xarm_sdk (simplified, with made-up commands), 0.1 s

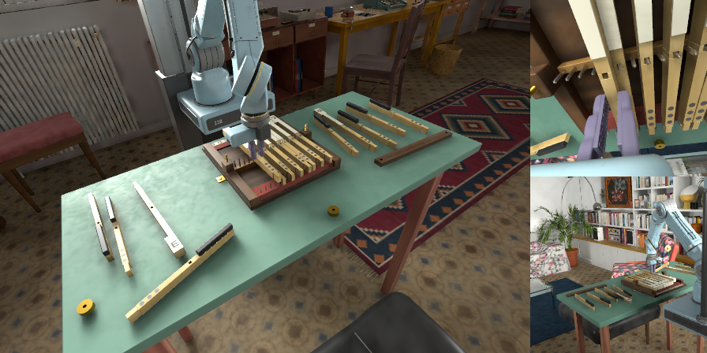R 553 -82 74, -1 0 -100, 2 100 0, 11. Base. Camera 1089 -361 479, -68 37 -63, 53 85 -8
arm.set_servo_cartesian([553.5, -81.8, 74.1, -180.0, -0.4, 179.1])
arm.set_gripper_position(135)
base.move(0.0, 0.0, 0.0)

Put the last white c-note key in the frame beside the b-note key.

arm.set_servo_cartesian([553.7, -81.7, 68.1, -179.7, -1.5, 179.1])
arm.set_gripper_position(1)
base.move(0.0, -0.1, 0.0)
